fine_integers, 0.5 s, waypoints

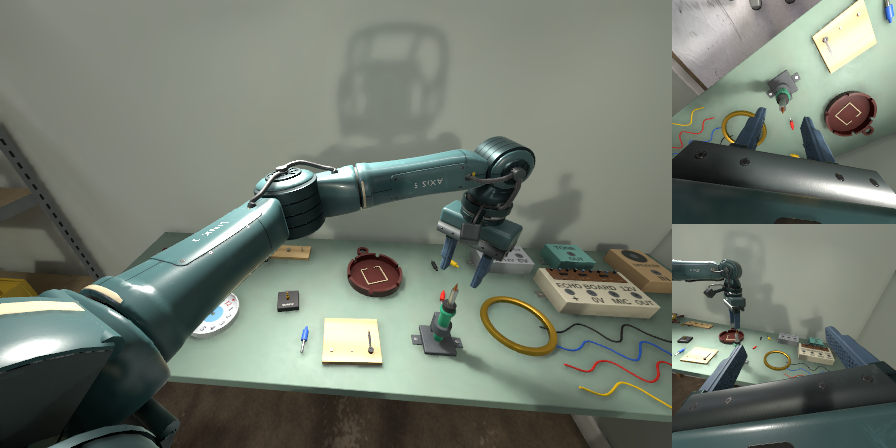R 323 -340 378, 87 48 -7, 47 -80 37, 110. L 529 5 227, 0 1 -100, 37 93 1, 50. Base. Head 28 34. Camera 108 42 567, 73 39 -55, 47 -88 0
32283,-33968,37814,-20247,-9591,-20859,11000,52890,544,22743,-5949,-30836,-98,4957,0,0,0,4921,5858

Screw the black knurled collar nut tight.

32284,-33960,37817,-20251,-9590,-20856,11000,47912,2937,26458,-5942,-30817,-114,4957,-12,4,1,4912,5858
